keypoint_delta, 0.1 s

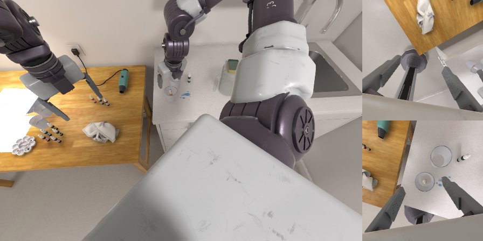R -53 491 503, -17 95 27, 83 -1 56, 91. L -309 365 271, 0 100 0, 66 0 75, 104. Camera 626, 0 86 51, 100 0 0

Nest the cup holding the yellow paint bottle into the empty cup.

R498529500495498506497500503 L500500499500500501501500501
